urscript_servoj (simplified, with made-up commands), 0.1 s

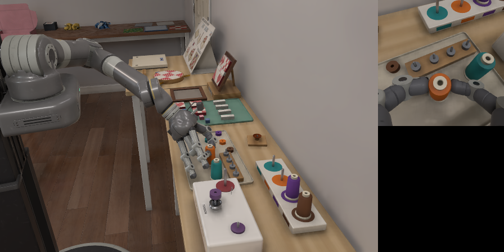R joints -73 101 -67 136 133 52 30, 554 -110 904, 59 -43 -69, -59 -81 0, 27, tips 0 -28 157, 30 119 161, 0 22 159, -30 119 162. Torso joints 866. Base. Camera 240 -997 1485, 23 86 -46, 96 -28 -4
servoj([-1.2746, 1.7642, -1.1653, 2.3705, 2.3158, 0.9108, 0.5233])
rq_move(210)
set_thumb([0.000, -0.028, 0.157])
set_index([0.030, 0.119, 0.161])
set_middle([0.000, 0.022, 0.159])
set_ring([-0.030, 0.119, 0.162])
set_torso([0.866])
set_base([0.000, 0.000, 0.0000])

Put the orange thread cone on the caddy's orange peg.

servoj([-1.2662, 1.7214, -1.2060, 2.3911, 2.2635, 0.9171, 0.5122])
rq_move(235)
set_thumb([0.000, -0.021, 0.155])
set_index([0.030, 0.111, 0.167])
set_middle([0.000, 0.011, 0.155])
set_ring([-0.030, 0.111, 0.168])
set_base([0.000, 0.000, 0.0001])
